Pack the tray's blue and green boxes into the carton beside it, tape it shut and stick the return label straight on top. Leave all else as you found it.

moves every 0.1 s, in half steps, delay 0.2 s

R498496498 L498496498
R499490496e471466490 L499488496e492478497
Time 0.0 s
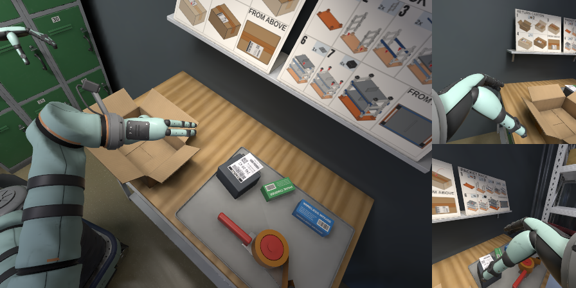C555 R489599329538568562592473473081t513490603i518589604m503590605e456599237 L375623413569564464446512417081t513510603i518411604m503411605e270640401

R497474491502500500500e420410478 L497472495e480442487
R493456491502500498500e420390482 L493456493502500498500e477420480
R491450495e456406496 L493452495e483422479
R496462499e487428504 L498464500500500500500e490436482
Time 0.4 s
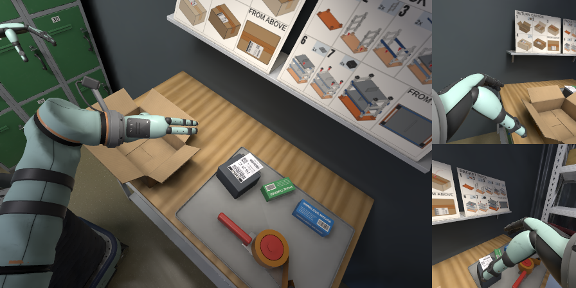C555 R489594328539567563592472472081t513490603i518589604m503590605e444585234 L375617413569564465446512417081t513510603i518411604m503411605e267629399

R503480505e499454506 L503482505e496458489
R507498507498498502500e501482508 L505498507e497482495
Re499498506
R498496500500500500500 L498498500
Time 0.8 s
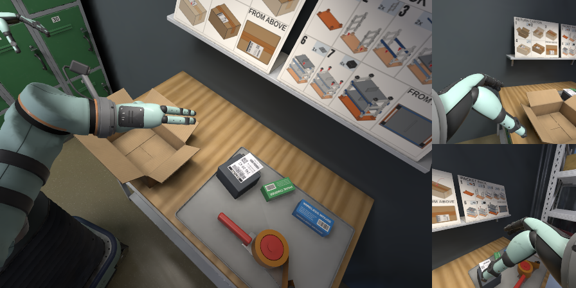C555 R489590329538568562592472473081t513490603i518589604m503590605e442574234 L375613413569564465446512417081t513510603i518411604m503411605e265619396

L495494495500500500500
hold
L499494496 B500498500
B500492498
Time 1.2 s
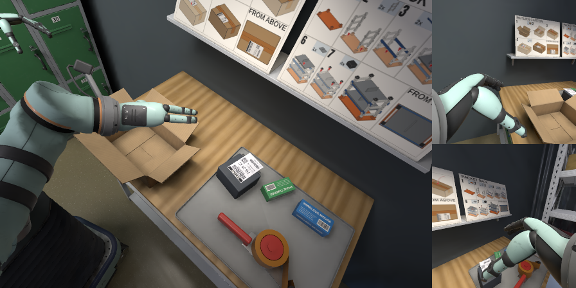C555 R489590329538568562592472473081t513490603i518589604m503590605e441574234 L374613413569564464446512417081t513510603i518411604m503411605e265619396

B501482497
B501472495
B502463493
B502454491
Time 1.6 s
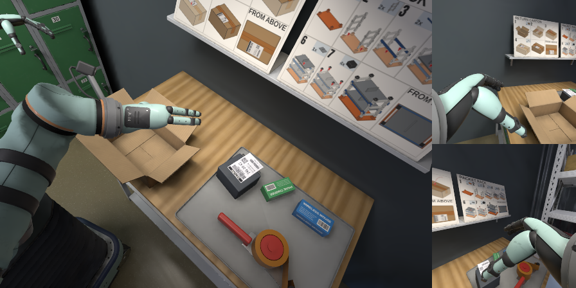C555 R492589327539568562592472473081t513490603i518589604m503590605e445574232 L379613412569563464446512417081t513510603i518411604m503411605e269619395

B502447490
B502442490
B503437489
B503434488
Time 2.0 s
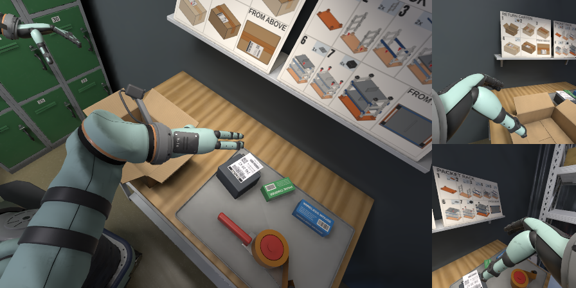C555 R515590315541568561591472470081t513490603i518589604m503590605e461574223 L404613403567564462443512419081t513510603i518411604m503411605e290618390

B502433488
B502433488
B503435488
B502439488
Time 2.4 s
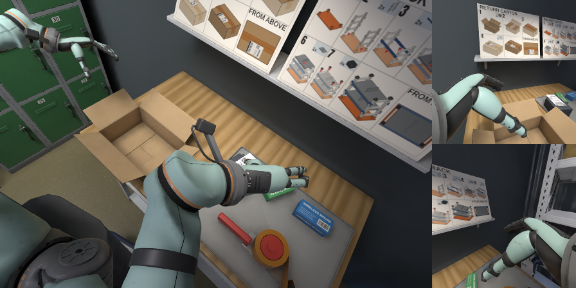C555 R543590298543568559590472467081t513490603i518589604m503590605e485574209 L435613390566564460440511421081t513510603i518411604m503411605e320619382

B502444489
B502450491
B502457493
B502466494
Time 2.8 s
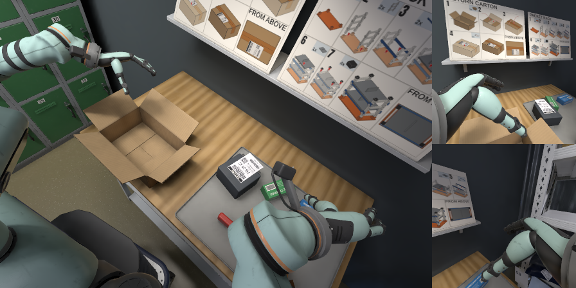C555 R568590282545568558589473464081t513490603i518589604m503590605e508574194 L463613377564564458438512423081t513510603i518411604m503411605e349618373

B501476495
B500486497
hold
hold
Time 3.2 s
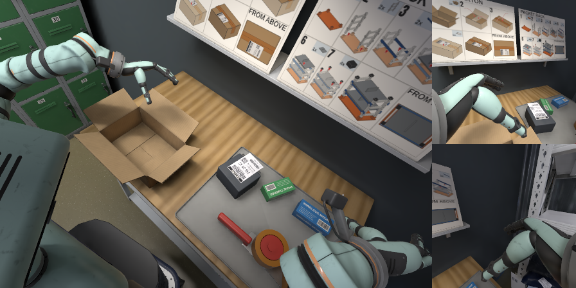C555 R581590273545568557589473462081t513490603i518589604m503590605e520574185 L478613371563564456436512424081t513510603i518411604m503411605e365619367

hold
hold
hold
hold
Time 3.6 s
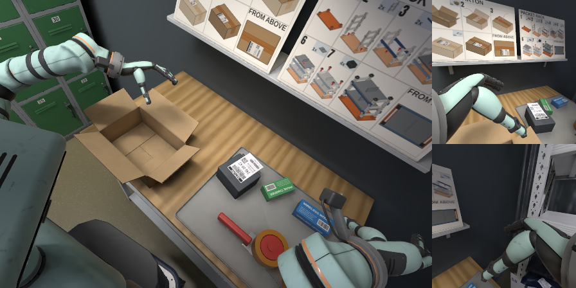C555 R580589273546568557588472462081t513490603i518589604m503590605e521574185 L477613371564563456436512424081t513510603i518411604m503411605e366618367

hold
hold
hold
hold
